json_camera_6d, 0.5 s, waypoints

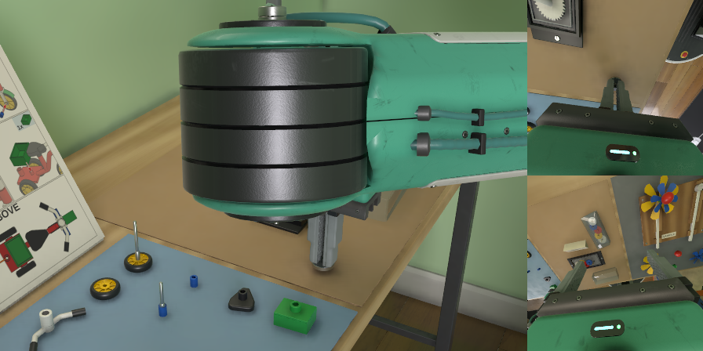R 47 -262 1055, -1 88 47, 55 -39 74, 110. L 71 91 852, -1 88 47, 87 24 -42, 6. Camera 503, 1 -88 -47
{"right": {"position": [0.047, -0.262, 1.055], "rotation": [-0.834, -0.264, 0.484, 0.551, -0.390, 0.738], "gripper": 0.110}, "left": {"position": [0.071, 0.091, 0.852], "rotation": [0.487, -0.405, 0.774, 0.873, 0.239, -0.425], "gripper": 0.006}}

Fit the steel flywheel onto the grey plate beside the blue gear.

{"right": {"position": [0.047, -0.262, 1.055], "rotation": [-0.834, -0.265, 0.484, 0.551, -0.389, 0.738], "gripper": 0.110}, "left": {"position": [0.072, 0.044, 0.842], "rotation": [0.487, -0.404, 0.774, 0.873, 0.241, -0.424], "gripper": 0.006}}
